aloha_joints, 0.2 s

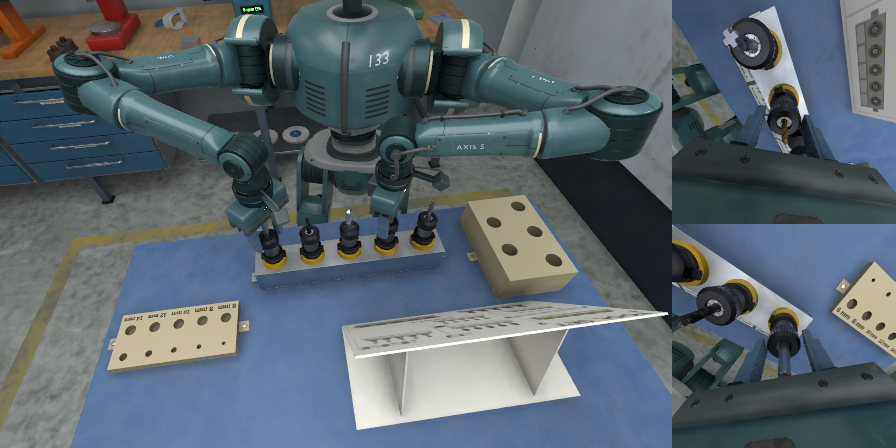R joints 106 40 -109 121 -84 77 -164, 372 -133 150, 0 -1 -100, 88 -48 1, 50. L joints 102 38 -103 134 93 -80 166, 302 111 149, 1 1 -100, 95 -31 1, 50. Torso joints 425. Base. Camera 764 84 690, -63 -12 -77, -15 99 -3
[1.781, 0.665, -1.793, 2.332, 1.619, -1.402, 2.901, 0.45, 1.855, 0.701, -1.896, 2.111, -1.458, 1.347, -2.855, 0.45, 0.425, 0.000, 0.000, 0.000]

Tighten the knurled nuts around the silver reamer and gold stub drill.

[1.781, 0.665, -1.793, 2.331, 1.619, -1.402, 2.901, 0.45, 1.853, 0.701, -1.897, 2.111, -1.460, 1.346, -2.854, 0.45, 0.425, 0.000, 0.000, 0.000]
